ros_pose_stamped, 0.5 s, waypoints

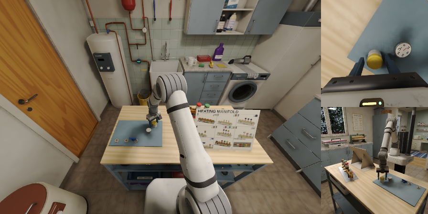R 587 204 46, 0 0 -100, -66 75 0, 58. Base. Head 0 42. Camera 7 150 753, 74 0 -67, 0 -100 0
pose: {position: {x: 0.5868, y: 0.2043, z: 0.0459}, orientation: {x: -0.351, y: 0.936, z: -0.001, w: 0.002}}
gripper: {position: 0.0576}
base: {forward: 0.0000, left: 0.0000, turn_left: 0.000}
head: {pan: 0.001, tilt: 0.734}

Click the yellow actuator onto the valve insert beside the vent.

pose: {position: {x: 0.5874, y: 0.2043, z: 0.0454}, orientation: {x: -0.351, y: 0.936, z: -0.001, w: 0.002}}
gripper: {position: 0.0176}
base: {forward: 0.0001, left: 0.0000, turn_left: 0.000}
